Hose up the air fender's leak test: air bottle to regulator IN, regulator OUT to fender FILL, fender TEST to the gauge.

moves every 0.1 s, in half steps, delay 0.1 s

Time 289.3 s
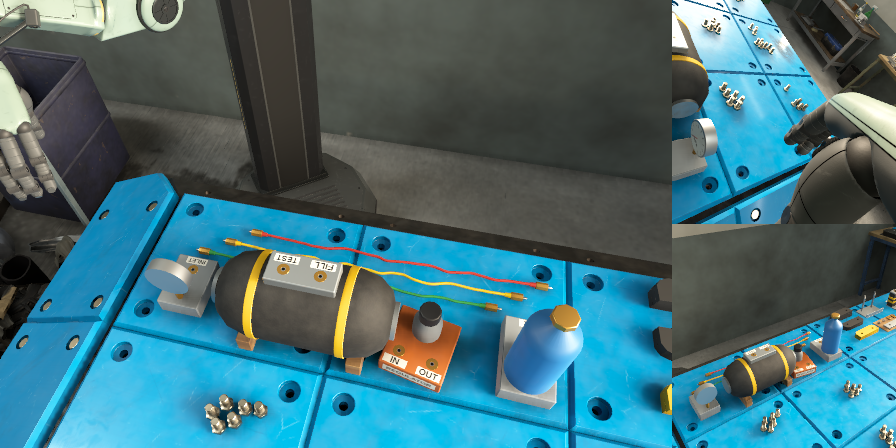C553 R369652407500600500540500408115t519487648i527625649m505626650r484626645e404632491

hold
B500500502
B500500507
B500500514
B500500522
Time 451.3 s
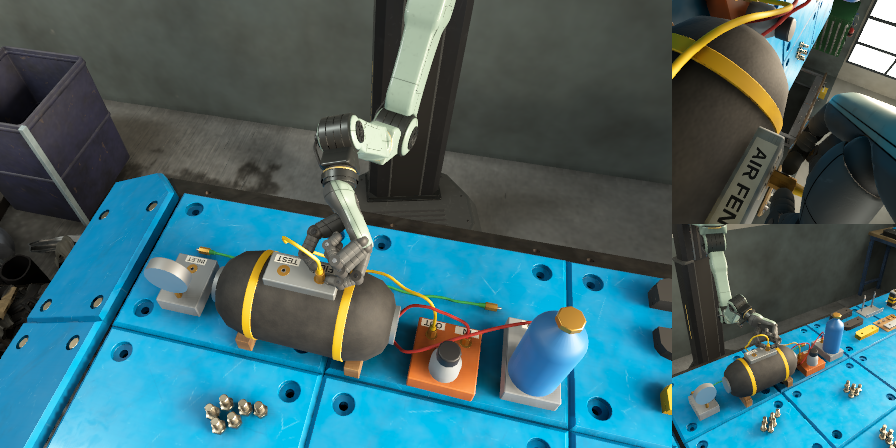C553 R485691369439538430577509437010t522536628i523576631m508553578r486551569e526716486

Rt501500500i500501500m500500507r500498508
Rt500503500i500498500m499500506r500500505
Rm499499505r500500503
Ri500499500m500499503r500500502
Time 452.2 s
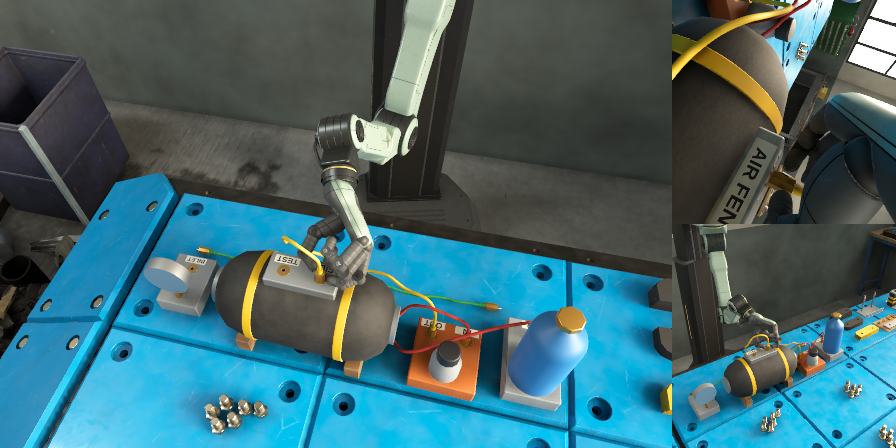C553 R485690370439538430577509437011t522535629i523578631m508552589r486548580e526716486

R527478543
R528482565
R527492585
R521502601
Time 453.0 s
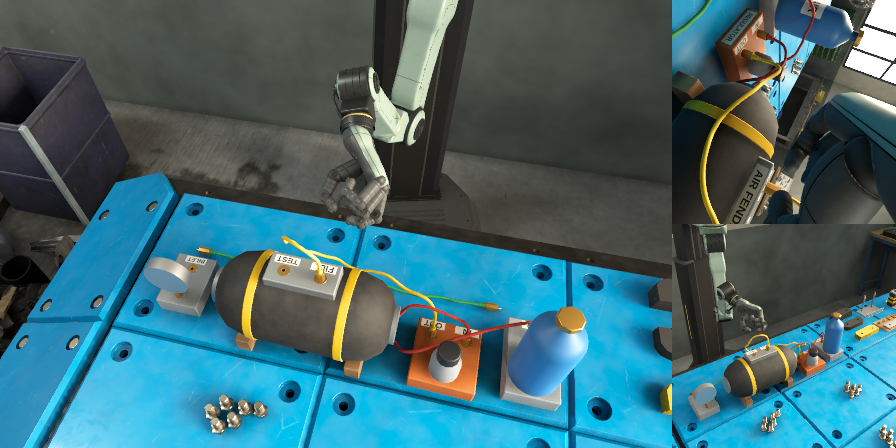C553 R493688403439537430577508437011t522535629i523578631m508552589r486548580e533726506

R453546590504508494500
R443550576504514490500
R438550562507522484500
R436548546509530478500
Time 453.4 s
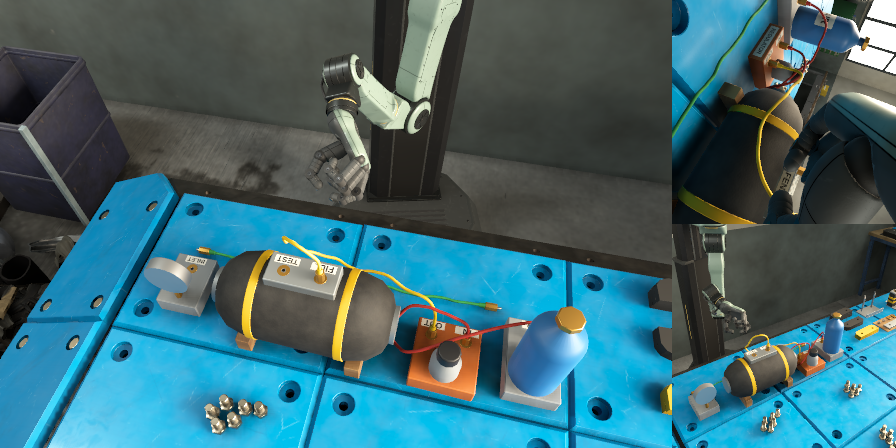C553 R483698423437541434574506433011t522535629i523578631m508552589r486548580e538730521

R437546532511538472500
R433544518511544470500
R432542506509546472500
R430542494509544474500
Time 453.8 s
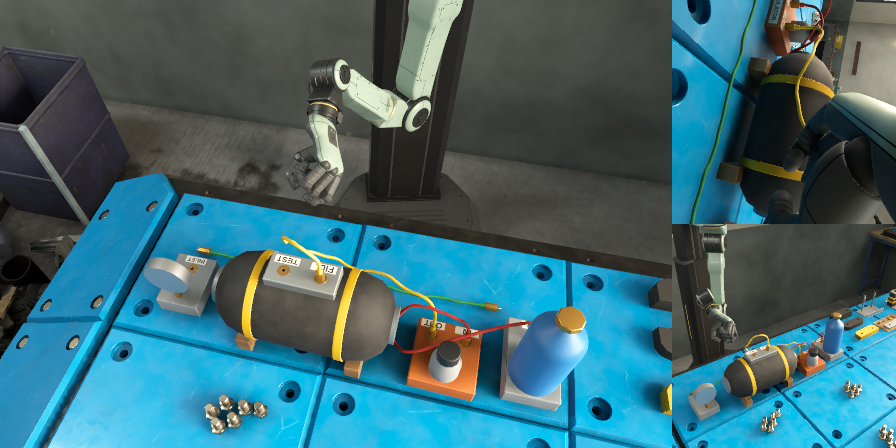C553 R469709431432558455554498416011t522535629i523578631m508552589r486548580e537730522

R429544484507544474500
R425542469505546476500
R423540457505546478500
R424542447503542480500
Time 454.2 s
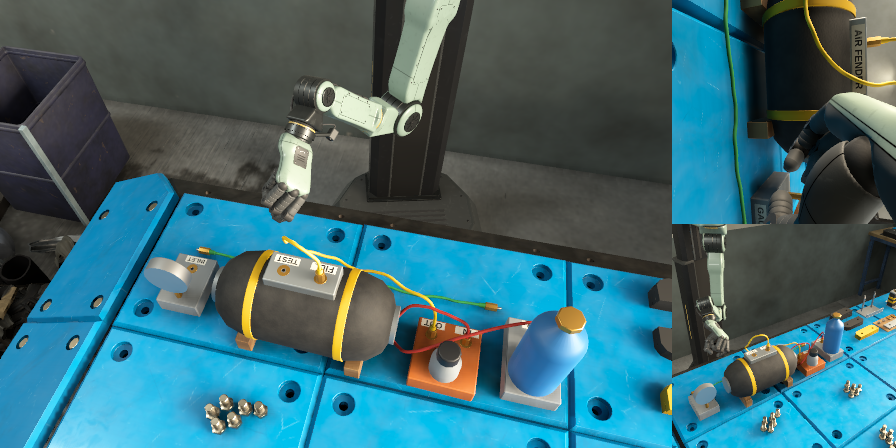C553 R453719429435574481522495403011t522535629i523578631m508552589r486548580e530727515

R428544443501536484500
R442546452500528488500
R457546465500520494500
R475538481500510498500
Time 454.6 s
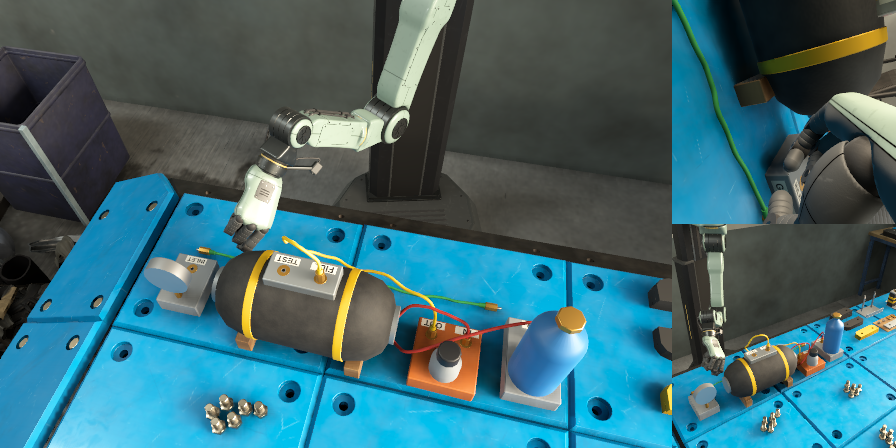C553 R438730419443582500494496400011t522535629i523578631m508552589r486548580e521722503

R488526494
R496512498
hold
hold
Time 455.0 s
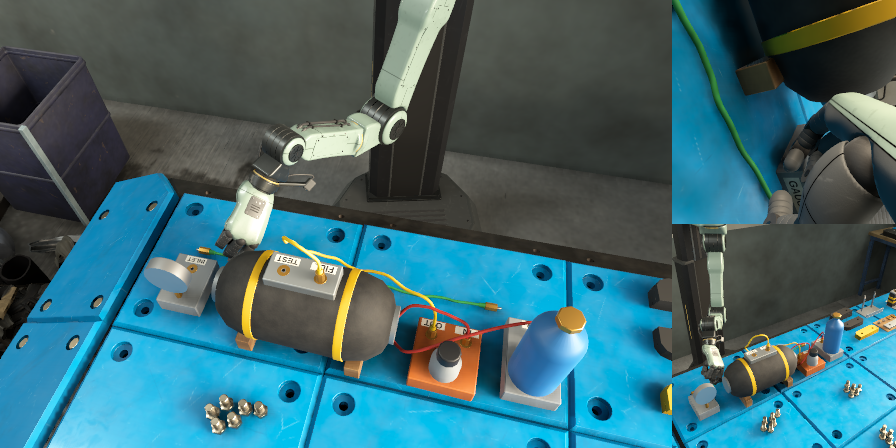C553 R434736417444583503490496401011t522535629i523578631m508552589r486548580e520721502

hold
hold
R498512494
R494526488
R494532486
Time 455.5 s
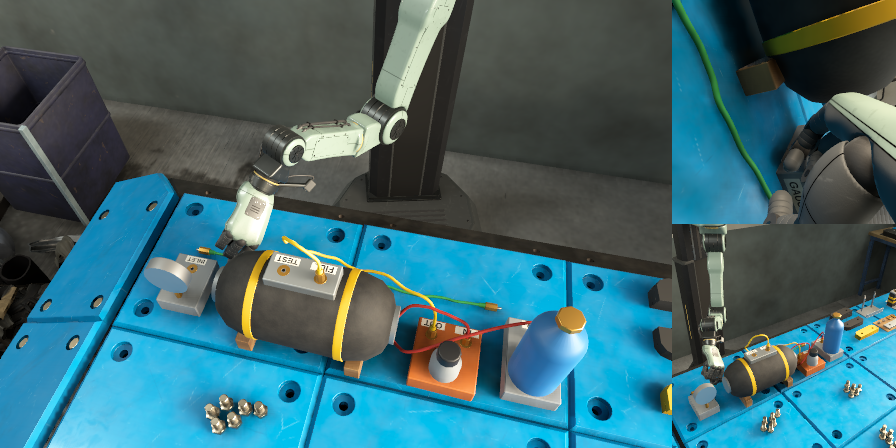C553 R434737416444583503490496401011t522535629i523578631m508552589r486548580e520721502

R496530490
R500522500
R504514510
R507506524
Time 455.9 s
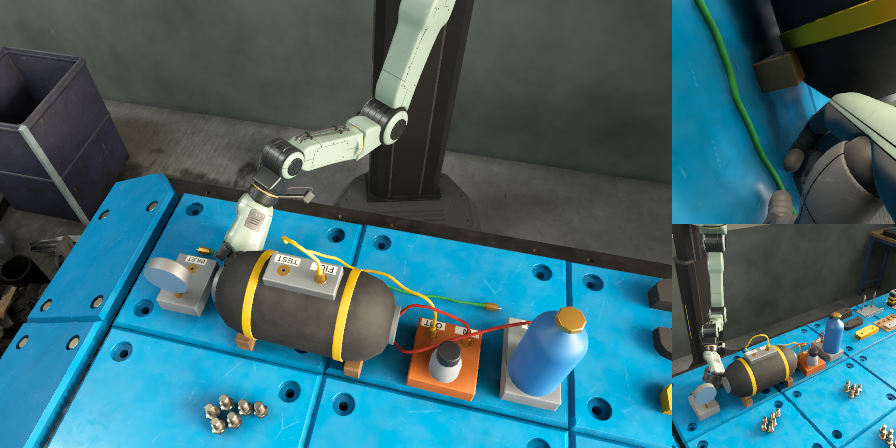C553 R433743414444583503490496401011t522535629i523578631m508552589r486548580e521721502

R509504536
R511504542
R510504544t501499500
R511502542
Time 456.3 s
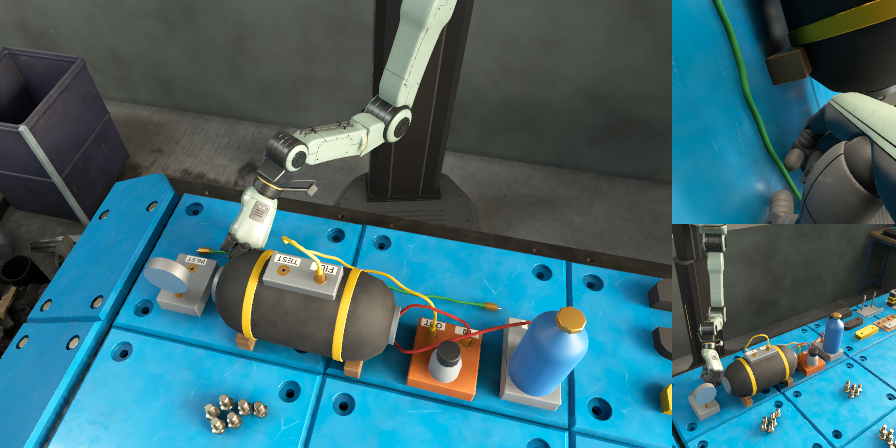C553 R435743421444583502490496401011t522535628i523578630m508552589r486548580e524724507

R509500536t501498501
R503490520
R498478506
R480468499500498500500
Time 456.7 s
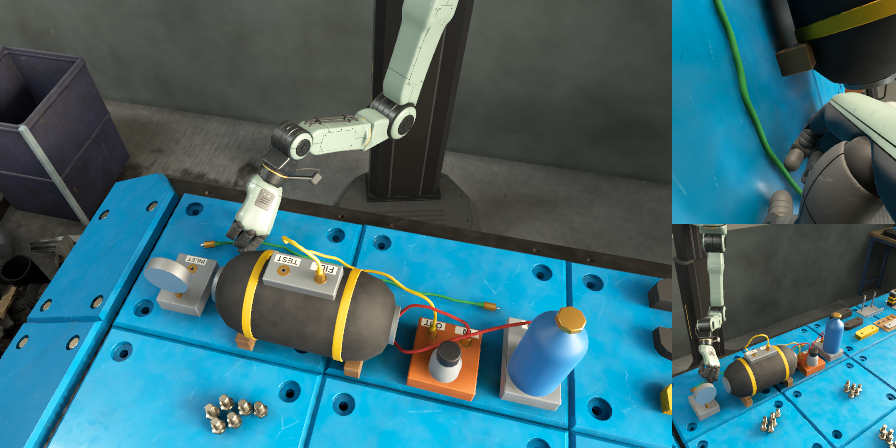C553 R437743428444583502490496401012t522534629i523578631m508552589r486548580e527726511

R462468501500494500500t500501500
R442480506500490500500
R430488508500486500500
R436494508500488500500
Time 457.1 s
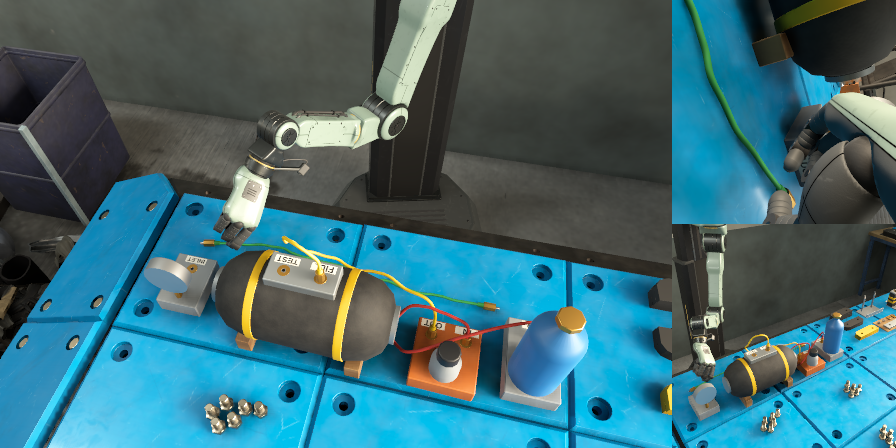C553 R429737428444583500494496400012t523534629i523578631m508552589r486548580e520723509

R452494504500490500500
R476496501
R494498502
hold
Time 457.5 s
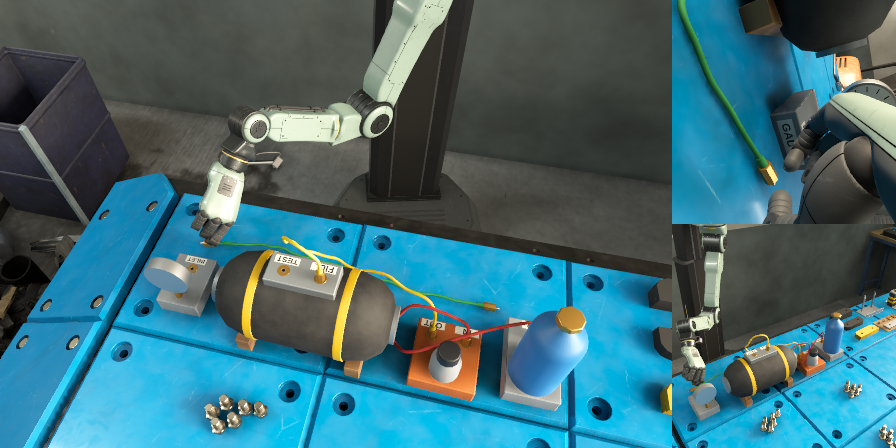C553 R418736429444583496502496400011t523535629i523578631m508552589r486548580e511719507

R500500500
hold
R500506494500496500500
R498512490500492500500
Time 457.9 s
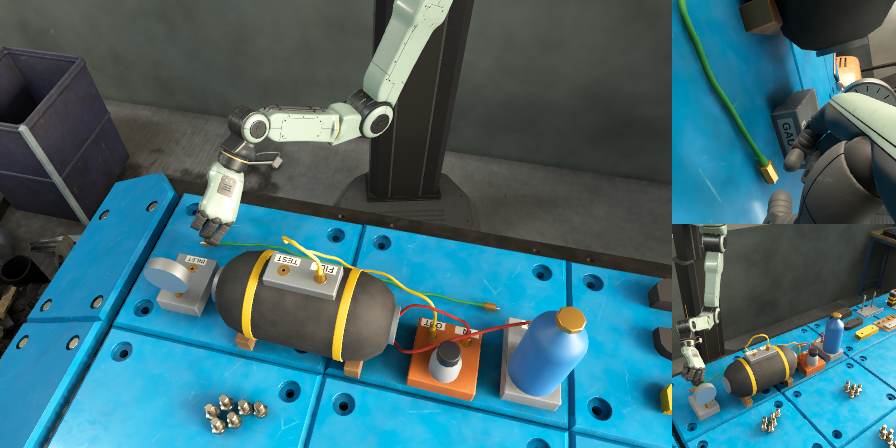C553 R418736429444583496502496400011t523535629i523578631m508552589r486548580e511719507

R496520486500488500500
R497526484500486500500
R496528486500488500500
R498524492
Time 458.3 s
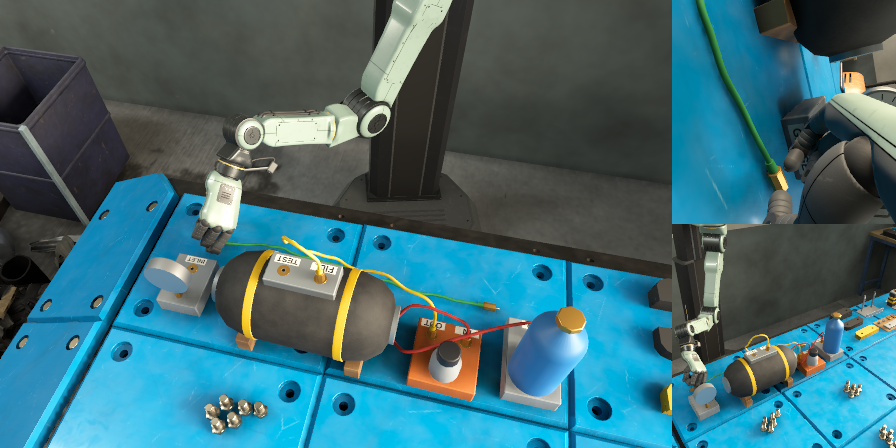C553 R417741426445583491511496401011t523535629i523578631m508552589r486548580e510718506

R500516496
R502510498
hold
hold
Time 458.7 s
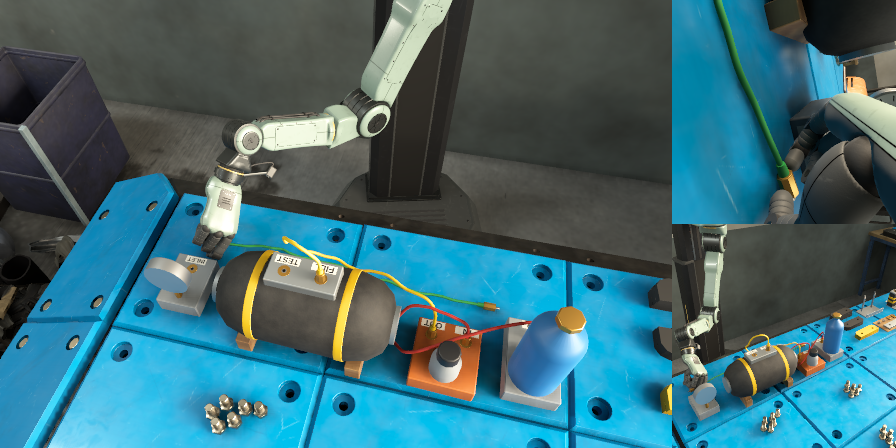C553 R417743425445583490513496401011t522535629i523578630m508552589r486548580e510718506

Rt501500500i500498500
Rt501504500i501495500
hold
Ri501495500
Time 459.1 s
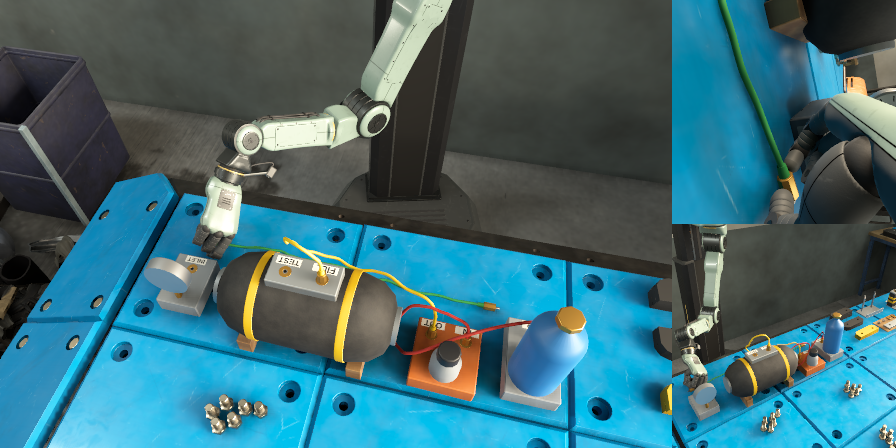C553 R417743425445583490513496401008t522537628i524575630m508552589r486548580e510718506

Ri500496500
Rt500498500i500499500
Rt500502498i500497498m500500498r500501498
Rt501506497i501494497m500500496r500500496
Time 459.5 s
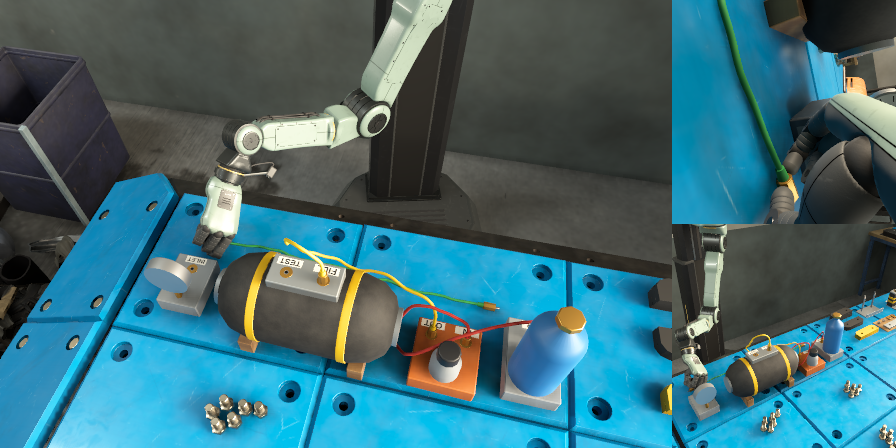C553 R417743425445583490513496401005t522538628i524572630m508552589r486548580e510718506

Rt501508497i501493497
Rt501509497i501492498m500500496r500500496
Rt502509497m500500496r500500497
Ri501492498m500500496r500500497
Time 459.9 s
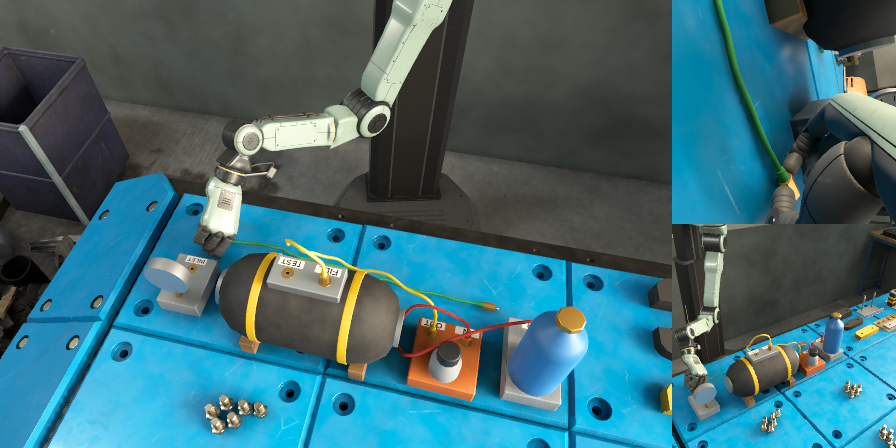C553 R417744425445583490513496401003t521539628i524570629m508552584r486548575e510718506

Rt502510496i501492497m500500496r500501497
Ri501491497m500500496r500501497
hold
Rt502511496m500501497r500501497
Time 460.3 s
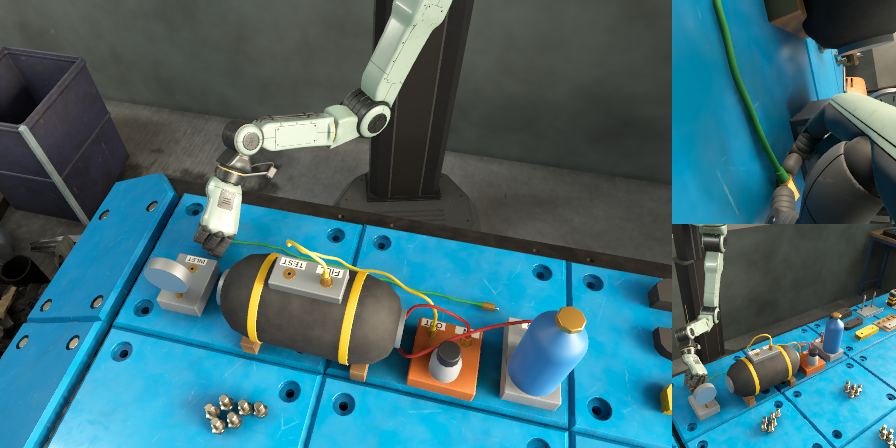C553 R417743425445583490513496401003t522539628i524570630m508552579r486549571e510718506

hold
hold
Rm500501499r500502498
hold
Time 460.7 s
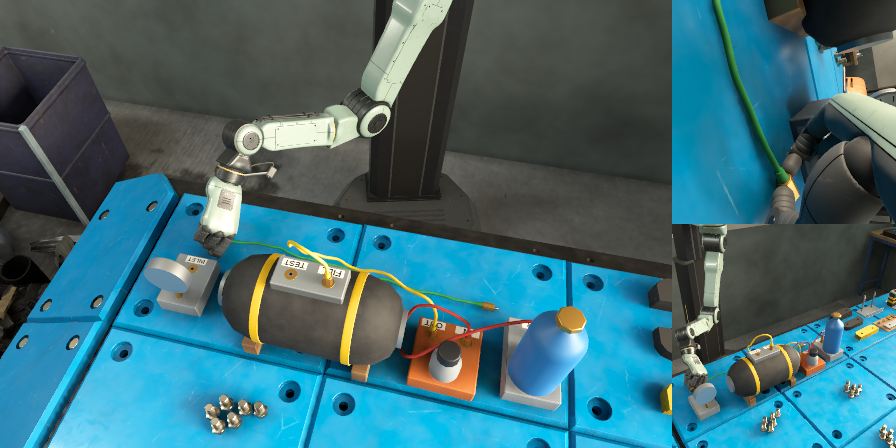C553 R417743425445583490513496401003t521539629i524570630m508553577r486550569e510718506

hold
hold
hold
R500498502t503515492i502487493r500500501
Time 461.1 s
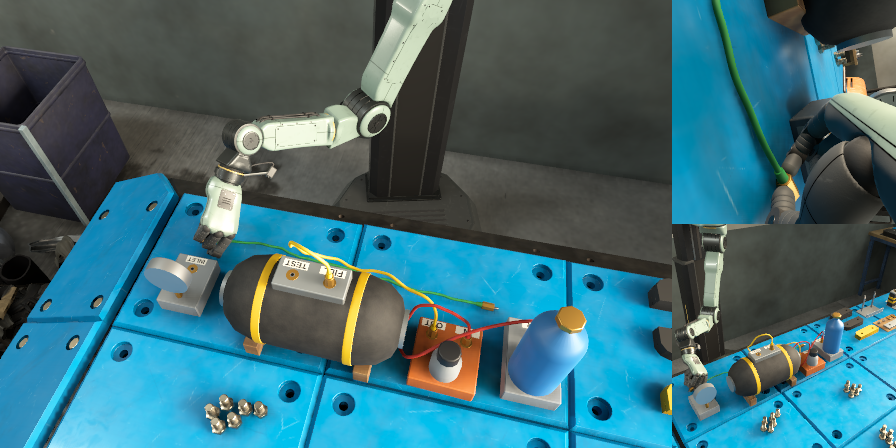C553 R417743425445583490513496401004t521539629i524570630m508554576r486552567e510718506

R500492504t504517491i503485492
R502480506496504496500t503517492i503486493
R504472508490510494500t503513494i502490495m500500499r500500499
R506474506480518487500t502509496i501493497
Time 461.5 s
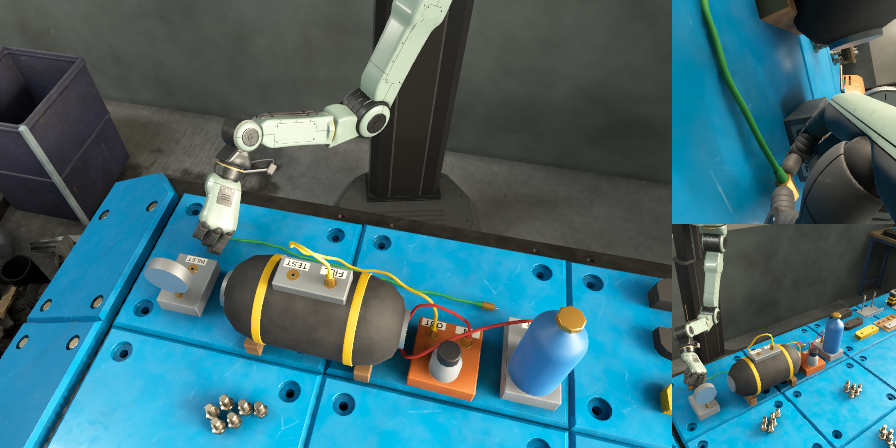C553 R418741426446584489510494401003t522540629i525570630m508554576r486552568e509718506

R510482504475524481500t502509496
R510486504471530479500t502510495i501492496
R510488504467534479500t503512494i502490495
R512492502465534477500t503514493i502489494
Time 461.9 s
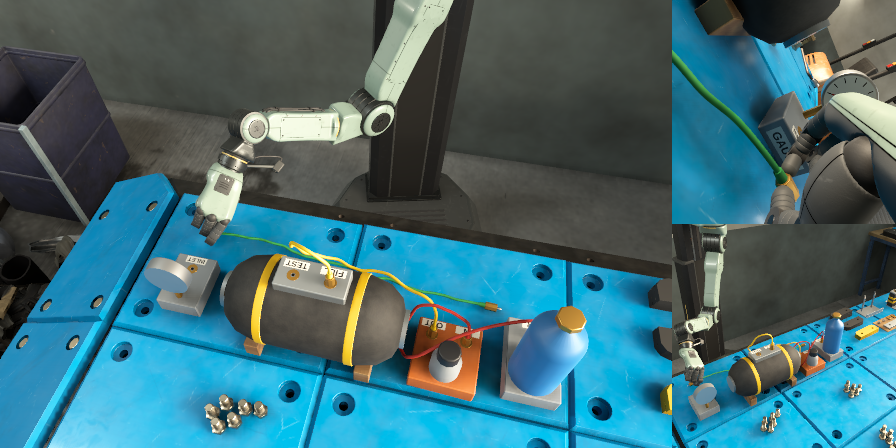C553 R420737427456588482488474404003t522539629i524570630m508554575r486552567e512721510

R512492502465532477500t503516492i503487493
R512492502467532477500t503517491i503486492
R512492502467534477500t503519490i503484491
R510490500467534477500
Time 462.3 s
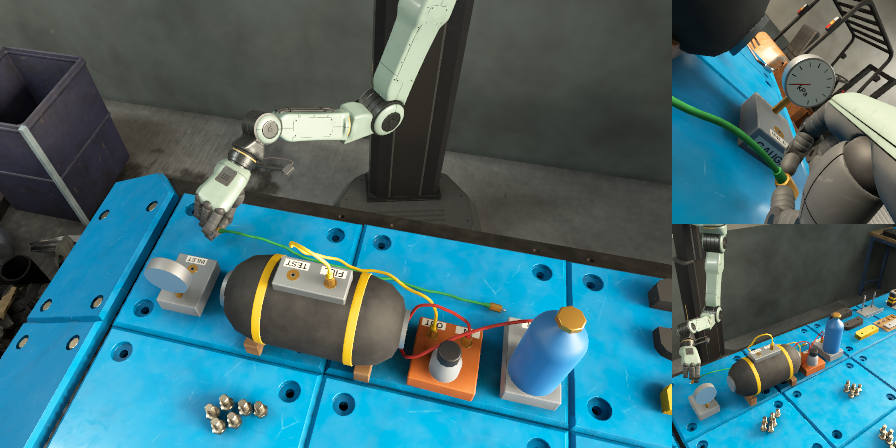C553 R423735427466588468458456421003t522540629i526570630m508554575r486552567e519724514

R508490498465534477500
R506492496465534477500
R504492496467534477500
R506492496467534477500
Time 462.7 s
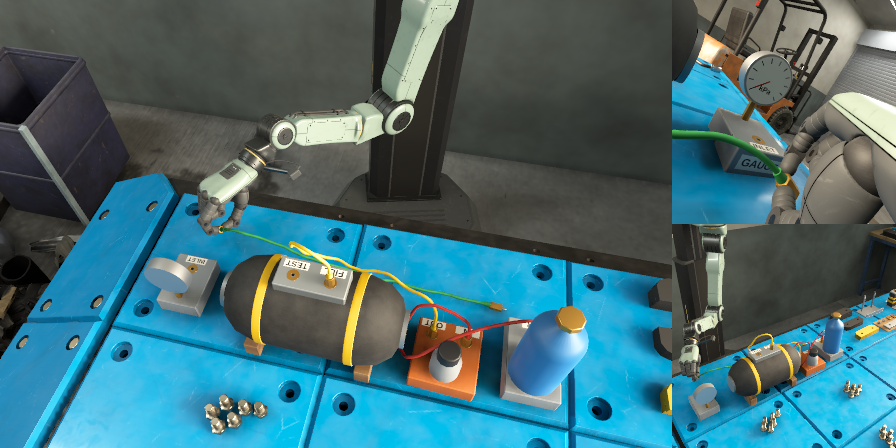C553 R425733425471584454432448448003t521540629i526570631m508554575r486552567e526727517

R506492496467532479500
R506492496469530479500
R506492496471530479500
R506494494471530479500
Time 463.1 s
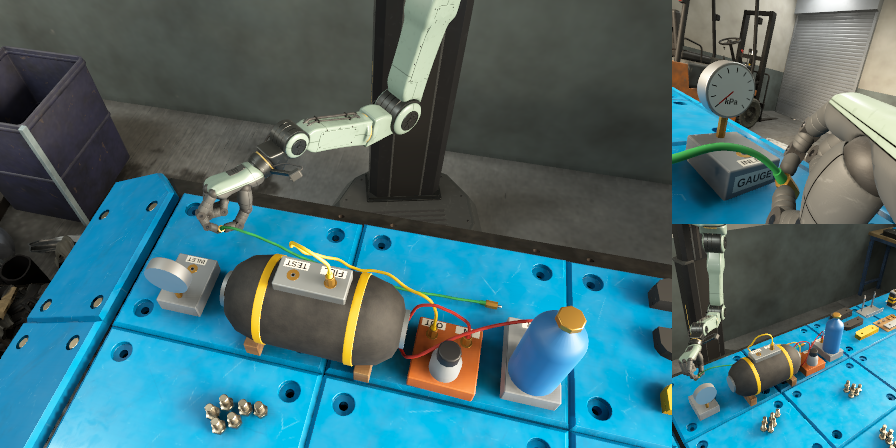C553 R426730424472576441415452479003t521540629i526570631m508554575r486552567e531728518

R506494494471530479500
R504492492471530479500
R500490490469530479500
R496490486469532479500t506518490
